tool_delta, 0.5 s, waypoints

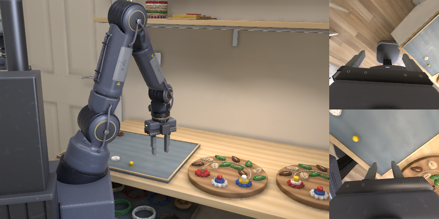R -8 495 1140, 1 100 0, 88 0 48, 42. L -593 291 1271, 0 100 0, 97 0 23, 110. Base. Camera 582, 0 28 96, 100 -2 0

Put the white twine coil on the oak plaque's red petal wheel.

R649383513500501503500 L500500500500500500500 B500500500
